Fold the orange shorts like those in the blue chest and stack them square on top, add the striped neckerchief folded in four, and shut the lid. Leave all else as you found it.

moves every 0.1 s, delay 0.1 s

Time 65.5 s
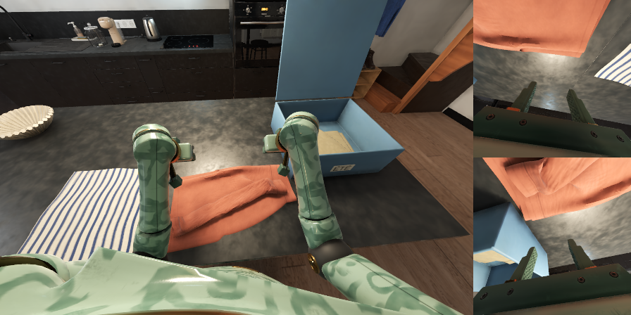C549 R534604350496585553400500494060e553602266 L452607341496585553400500491060e447612262 E510550

hold
Le494500501
Le478500505
Le463498508
Le455495511
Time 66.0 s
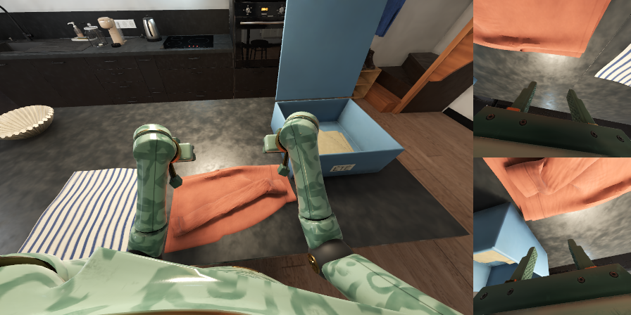C549 R534604350496585553400500494060e553601266 L452606341495585553400500491060e443612263 E510550

L500500499e453491513
L500501499e452487514
Le451482516
Le451477518
L499500499e453472520
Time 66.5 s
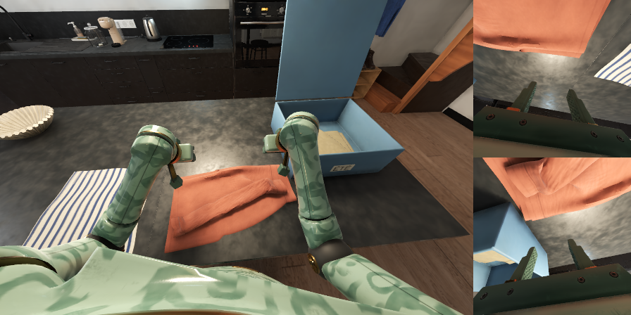C549 R534604350496585553400500494060e553601266 L452606341495584554400500491060e419606270 E510550

Le457468520
L499500499499500500500e461464520
Le466462520
Le470462519
Le475463518
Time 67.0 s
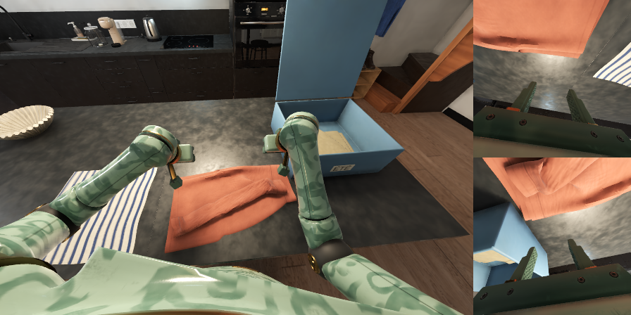C549 R534604350496585553400500494060e553602266 L452607341495584553400500491060e395586282 E510550

R498502499498498500535 L501502497498499499535e482469515
R493511498494493498500 L504511487493494498500e495485511
R488519497490489497500 L508519478488490497500e505497509
R485523496488487497500 L510523474486488496500e509503507
R485522496487487497500 L510523474486488496500
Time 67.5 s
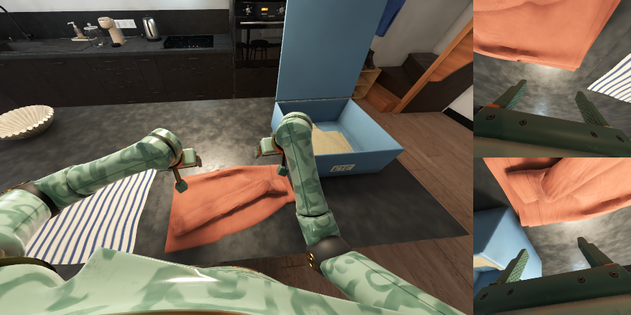C549 R531610349494590543402501483095e552601267 L454612335493590543402501481095e392578287 E510550

R485523495487487497500 L511523473486488496500
R485522495487487497500 L511522473485488496500
R486522495487486497500e501490513 L511522473485487496500
R488523496489488497500e507490514 L510523476487489497500
R493528498493494497500e509495507 L507526485491494498500
